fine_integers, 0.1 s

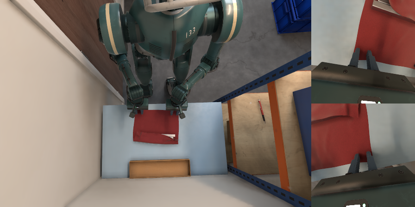R 328 -180 16, 34 -4 -94, -13 -99 -1, 21. L 358 21 16, 34 -6 -94, -13 -99 1, 22. Base. Camera 452 -107 1032, -16 3 -99, 12 99 1
32813,-17983,1573,30737,-1996,5346,2147,35816,2069,1576,30524,-1912,5473,2155,0,0,0

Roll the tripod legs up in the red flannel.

32833,-17788,1325,30745,-1997,5345,1145,35789,1871,1378,30523,-1912,5473,1155,-4,6,0
